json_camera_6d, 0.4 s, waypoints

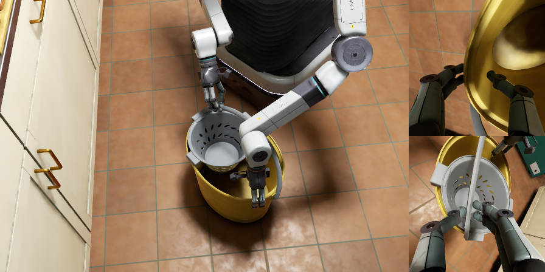R 46 -100 1565, 21 93 29, -51 36 -78, 10, tips 0 -27 146, 12 0 146, -12 0 146. L 172 203 1489, 7 71 70, -8 -69 72, 37, tips 0 27 145, 12 -27 147, -12 -27 147. Camera 1645, -5 -53 -85
{"right": {"position": [0.046, -0.100, 1.565], "rotation": [0.834, -0.013, -0.551, -0.510, 0.359, -0.781], "gripper": 0.010, "thumb": [0.000, -0.027, 0.146], "index": [0.012, 0.000, 0.146], "middle": [-0.012, 0.000, 0.146]}, "left": {"position": [0.172, 0.203, 1.489], "rotation": [-0.994, 0.108, -0.005, -0.079, -0.691, 0.718], "gripper": 0.037, "thumb": [0.000, 0.027, 0.145], "index": [0.012, -0.027, 0.147], "middle": [-0.012, -0.027, 0.147]}}

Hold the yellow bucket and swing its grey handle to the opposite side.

{"right": {"position": [0.045, -0.100, 1.565], "rotation": [0.835, -0.013, -0.551, -0.510, 0.360, -0.781], "gripper": 0.006, "thumb": [0.000, -0.025, 0.145], "index": [0.012, -0.002, 0.145], "middle": [-0.012, -0.001, 0.145]}, "left": {"position": [0.172, 0.200, 1.479], "rotation": [-0.993, 0.115, -0.010, -0.087, -0.690, 0.719], "gripper": 0.037, "thumb": [0.000, 0.027, 0.145], "index": [0.012, -0.026, 0.147], "middle": [-0.012, -0.026, 0.147]}}
